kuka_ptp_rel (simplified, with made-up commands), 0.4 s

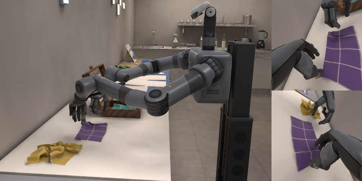R joints 56 54 -62 107 63 -53 17, 606 -66 938, 2 -2 -100, 67 74 0, 45, tips 16 16 123, 26 78 124, 6 78 125, -13 40 66. L joints 52 41 -42 82 74 -63 -16, 681 113 938, -1 -1 -100, -59 81 0, 45, tips 16 -16 123, 26 -78 125, 6 -78 124, -13 -40 66. Torso joints 663. Base. Camera 372 1586 1415, 2 -98 -21, -100 -3 1

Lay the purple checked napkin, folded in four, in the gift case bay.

R: PTP_REL {A1 0.14, A2 2.12, A3 1.72, A4 1.32, A5 11.58, A6 0.47, A7 -14.56}
R: GRIP(46.9)
R: SET_thumb({thumb_x 0.5, thumb_y -0.9, thumb_z 0.0})
R: SET_index({index_x 0.1, index_y 1.0, index_z 0.0})
R: SET_middle({middle_x 0.0, middle_y 1.2, middle_z 0.0})
L: PTP_REL {A1 2.77, A2 -1.87, A3 1.20, A4 -5.13, A5 7.66, A6 -4.50, A7 -14.20}
L: GRIP(47.0)
L: SET_index({index_x 0.2, index_y -0.9, index_z 0.0})
L: SET_middle({middle_x 0.0, middle_y -1.0, middle_z 0.0})
